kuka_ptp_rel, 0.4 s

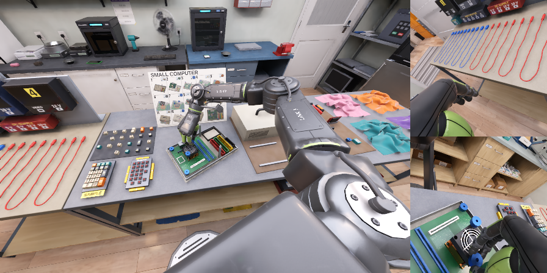R joints 89 38 -106 72 -47 75 84, 486 -178 80, 0 -1 -100, -48 87 -1, 11, tips 10 33 124, 24 57 125, 6 60 125, -10 40 61, -20 39 55. L joints -11 66 40 129 54 -104 47, 348 469 220, 0 0 -100, -82 -57 1, 96, tips 15 12 123, 21 -106 124, 4 -106 125, -13 -107 122, -28 -104 102. Torso joints 466. Base. Head -28 48. Camera 92 -37 573, 59 -32 -74, -47 -88 0

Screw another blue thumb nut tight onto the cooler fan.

R: PTP_REL {A1 0.50, A2 2.59, A3 -0.58, A4 3.41, A5 -0.15, A6 -5.98, A7 7.10}
R: GRIP(0.0)
R: SET_thumb({thumb_x 3.7, thumb_y 0.4, thumb_z 0.7})
R: SET_index({index_x -0.1, index_y 1.3, index_z 0.9})
R: SET_ring({ring_x 0.2, ring_y 0.7, ring_z -3.8})
R: SET_little({little_x -0.8, little_y 1.1, little_z -2.6})
L: PTP_REL {A1 0.09, A2 0.25, A3 -0.43, A4 -0.21, A5 -0.02, A6 0.25, A7 0.19}
